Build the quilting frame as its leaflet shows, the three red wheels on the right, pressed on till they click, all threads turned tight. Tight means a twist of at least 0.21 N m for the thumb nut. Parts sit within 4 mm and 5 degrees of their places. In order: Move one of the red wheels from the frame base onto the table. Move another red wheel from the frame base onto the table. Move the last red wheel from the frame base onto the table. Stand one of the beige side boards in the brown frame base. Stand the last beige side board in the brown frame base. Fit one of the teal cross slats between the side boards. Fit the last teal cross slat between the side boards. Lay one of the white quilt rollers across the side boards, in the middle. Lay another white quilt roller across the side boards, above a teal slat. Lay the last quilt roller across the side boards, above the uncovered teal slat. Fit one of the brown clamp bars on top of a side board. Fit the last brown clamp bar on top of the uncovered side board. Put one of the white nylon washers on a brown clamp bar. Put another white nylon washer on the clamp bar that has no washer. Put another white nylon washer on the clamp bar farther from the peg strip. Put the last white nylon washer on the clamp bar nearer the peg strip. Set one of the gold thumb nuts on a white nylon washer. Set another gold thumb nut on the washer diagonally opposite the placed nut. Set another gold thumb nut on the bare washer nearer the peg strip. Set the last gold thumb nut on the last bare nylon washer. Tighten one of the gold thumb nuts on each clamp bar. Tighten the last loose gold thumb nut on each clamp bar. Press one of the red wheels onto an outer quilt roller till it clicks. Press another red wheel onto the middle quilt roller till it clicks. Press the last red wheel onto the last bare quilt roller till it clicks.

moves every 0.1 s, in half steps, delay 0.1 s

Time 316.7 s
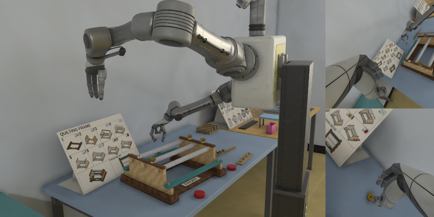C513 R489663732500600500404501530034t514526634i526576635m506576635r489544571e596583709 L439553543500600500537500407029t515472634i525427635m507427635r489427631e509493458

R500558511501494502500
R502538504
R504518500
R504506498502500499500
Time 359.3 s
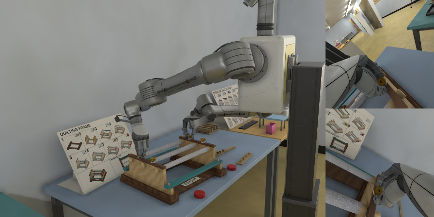C513 R534640684500600500435500576024t515529634i526568635m507570635r489547560e637599678 L467640617500600500450500586025t515471635i526429635m507431635r489453560e489557568

R502498499498406501500i500503500m500503500 L502498495500406500500t500502500i500498500m500495500r500502503
R501496497498396501500t500499500i500504500m500502500r500498504 L500496496500398500500r500503507
R502496495498392501500t500502500r500499505e501366595 L500496494502396499500r500503507
R500494496496392502500m500501500r500499506 L500496494502396499500r500501506e454510404
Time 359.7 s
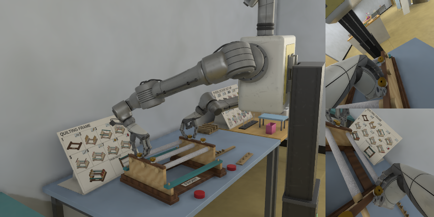C513 R534640684501600501404501529031t514525634i526572635m507573635r489546561e645581693 L468640617499600499411500545031t515473635i526426635m507426635r489455564e486557563

R502494499496396502500i499501500r500499506 L500496494502396499500r500500504
R502494504496406502500 L500496496504404498500r500500503
R502492506496416502500r500498503 L500498496504414498500e476512402
R503492503497418499500r500499502e415436525 L502498495504418498500
